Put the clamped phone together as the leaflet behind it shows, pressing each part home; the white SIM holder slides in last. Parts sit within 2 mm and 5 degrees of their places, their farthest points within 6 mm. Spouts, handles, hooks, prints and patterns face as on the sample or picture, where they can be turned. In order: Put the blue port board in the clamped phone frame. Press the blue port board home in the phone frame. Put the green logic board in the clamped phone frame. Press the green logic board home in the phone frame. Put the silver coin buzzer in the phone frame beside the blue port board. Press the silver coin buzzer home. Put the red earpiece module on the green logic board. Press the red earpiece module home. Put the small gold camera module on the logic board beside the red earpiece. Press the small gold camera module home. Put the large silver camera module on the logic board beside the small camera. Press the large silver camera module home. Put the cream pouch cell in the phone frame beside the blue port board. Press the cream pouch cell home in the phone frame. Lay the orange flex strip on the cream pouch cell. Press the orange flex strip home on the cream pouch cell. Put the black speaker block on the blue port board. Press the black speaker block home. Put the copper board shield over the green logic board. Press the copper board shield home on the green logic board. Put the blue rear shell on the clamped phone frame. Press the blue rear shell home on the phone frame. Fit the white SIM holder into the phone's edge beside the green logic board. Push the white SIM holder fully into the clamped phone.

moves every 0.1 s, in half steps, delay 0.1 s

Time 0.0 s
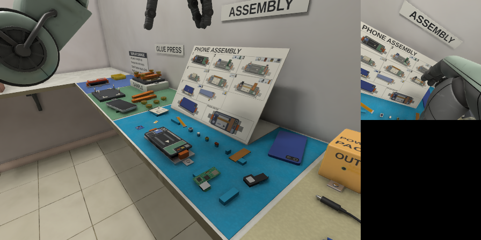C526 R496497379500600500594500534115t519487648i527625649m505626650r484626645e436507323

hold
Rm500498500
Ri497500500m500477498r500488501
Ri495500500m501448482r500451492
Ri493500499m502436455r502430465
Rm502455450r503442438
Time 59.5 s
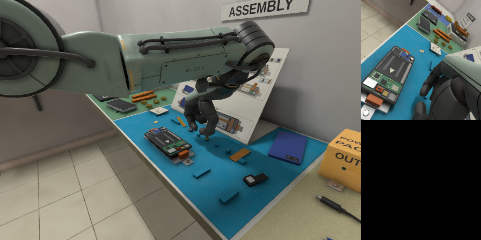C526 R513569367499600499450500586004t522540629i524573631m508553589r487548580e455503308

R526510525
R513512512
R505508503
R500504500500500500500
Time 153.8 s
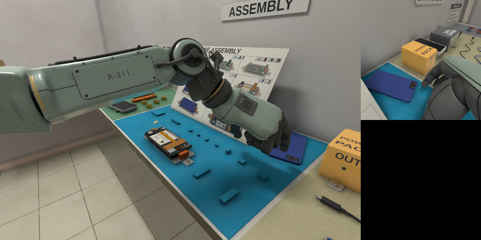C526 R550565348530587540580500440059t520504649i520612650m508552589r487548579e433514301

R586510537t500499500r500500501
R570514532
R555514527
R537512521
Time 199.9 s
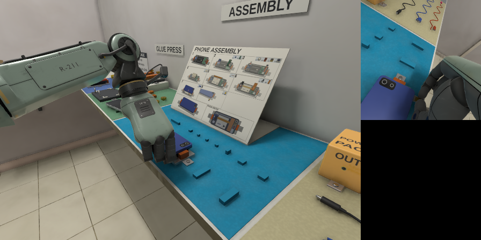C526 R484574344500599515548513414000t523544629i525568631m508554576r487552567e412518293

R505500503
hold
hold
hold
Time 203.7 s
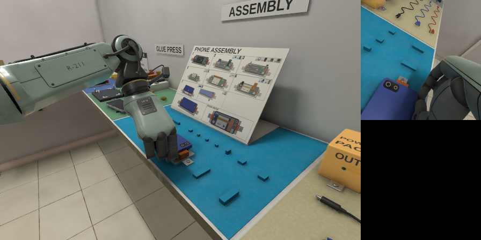C526 R485574345502599511547509412000t522544629i525568631m508554576r487552567e414517295

Rt501500500i500499500
Rt500499500i500501500
hold
Rt501498500i500502500
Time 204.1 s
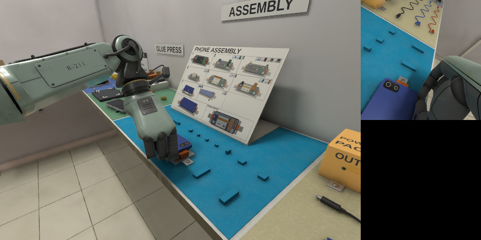C526 R485574345502599511547509412000t521544629i525568631m508554576r487552567e414517295

Ri500502500
Rt501493501i499505500m500500501r500500501
Rm500499506r500498505
Rt501493501m500500507r500498506
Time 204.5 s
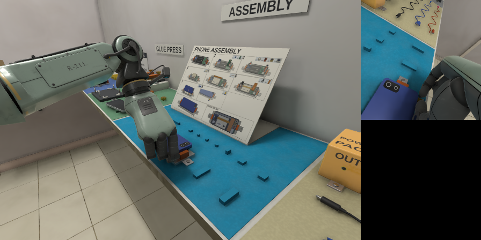C526 R486574345502599511547509412004t521540628i524573631m508554578r487552569e414517296

Rt502495501m500500507r500499506
R501500504t502496501m500500506r500499506
R499500504i500500499m500499505r500499506
R498500502t503497501m500500502r500498505
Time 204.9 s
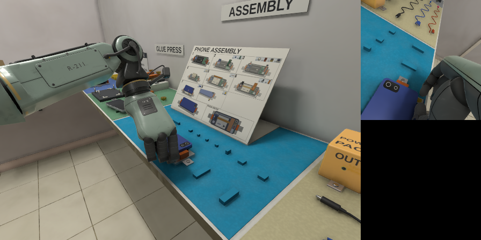C526 R485574345502599511547509412007t521538628i524574631m508553587r487549577e414517296

R496500501m500500502
Rt502498501m500500502
hold
R500500500t501499501m500499501
Rt501500501
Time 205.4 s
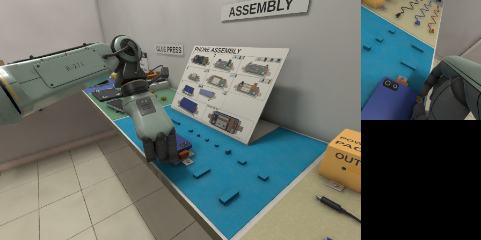C526 R485574345502599511547509412007t523536629i524574630m508552589r487548580e413517295

hold
R495500497t500500501
R488500492
R478502490496494501500t499502499
R467504497492482502500
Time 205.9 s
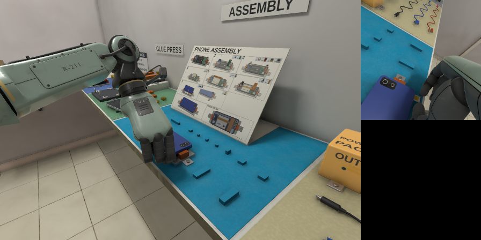C526 R482574344502599510549508413007t523537630i524574630m508552589r487548580e412518293

R463506508490470500500t499502499
R465508518488464501500
R474508522490468500500
R483506516492478502500
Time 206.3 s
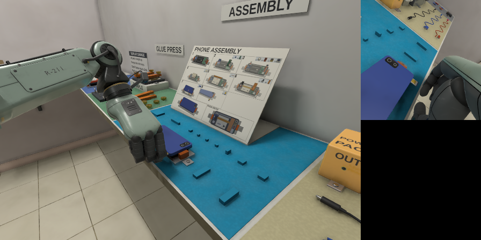C526 R475575347500600502568501427005t522539629i524574630m508552589r487548580e409518290

R489504508496486501500
hold
hold
hold
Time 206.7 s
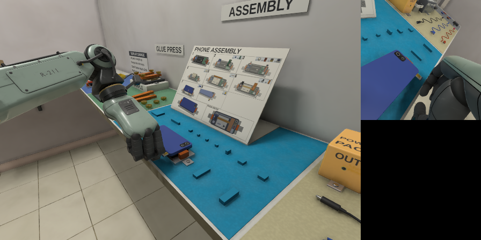C526 R473576347500600500573500431005t522539629i524574630m508552589r487548580e408518289

hold
R505500503
R509500504
R509500506
R509500506
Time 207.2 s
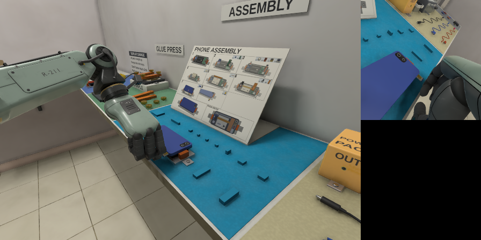C526 R475576348500600500573500431005t522539629i524574630m508552589r487548580e409518290

R510500508
R510500508
R508500507
R508500507
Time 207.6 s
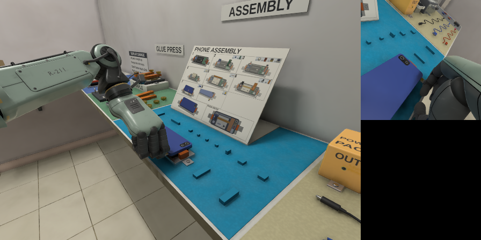C526 R477576350500600500573500431005t522539629i524574630m508552589r487548580e410518292

R510500508
R512500508
R512500508
R510500508i500500501
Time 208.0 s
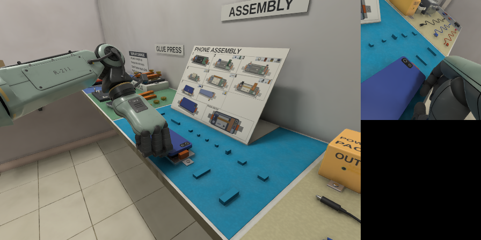C526 R479576351500600500572500431005t522539629i524573630m508552589r487548580e411518294

R510500510
R515500511i500501501
Ri500501500
hold
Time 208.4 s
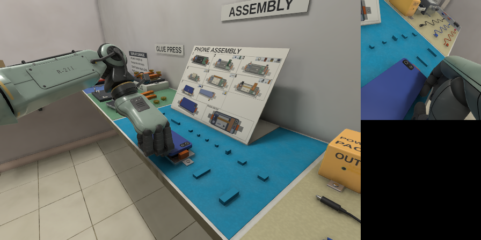C526 R479576351500600500571499430004t522539629i524572631m508552589r487548580e412517296

R505500505i500502500
R498500500
R489502494
R483500489i500502500
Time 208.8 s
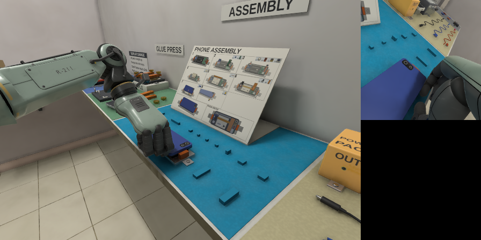C526 R479576351501600500572500430005t522539629i524574631m508552589r487548580e411518294

R488500490i500501500
R495500495i500499500
hold
hold
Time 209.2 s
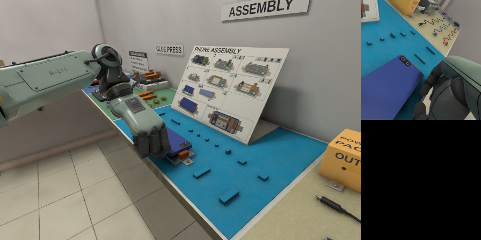C526 R477576350500600500573500431005t522539629i524574631m508552589r487548580e410518292

R499488494t500498500i500502500
R498470488t500495500i499506500
R497446478t500491501i499509500
R501428467t500490501i498510500
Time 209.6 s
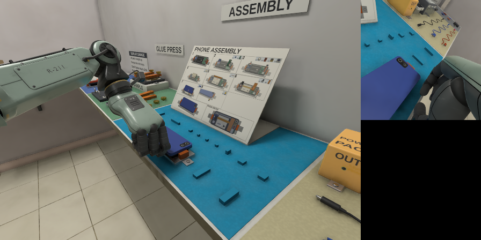C526 R476571348500600500573500431010t522535629i523578631m508552589r487548580e409518290

R506426450t500490500i499510500
R513432434t500493500
R519446424t500496499
R521462424
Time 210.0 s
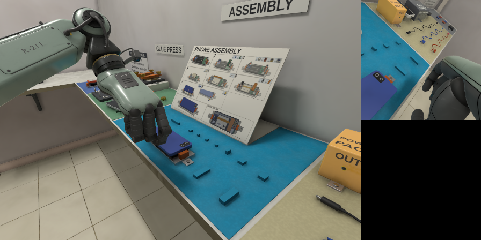C526 R478556336500600501573500431027t522524629i522589631m508552589r487548580e405518284

R516476441t500499500
R511486463
R506494482
hold
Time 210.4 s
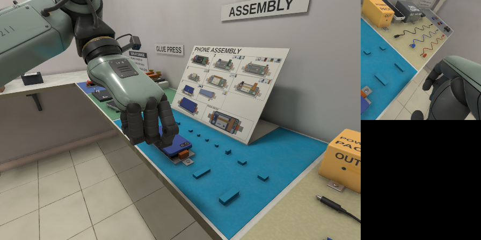C526 R481551325500600501573501431029t522523629i522589631m508552589r487548580e401518281

hold
hold
hold
hold
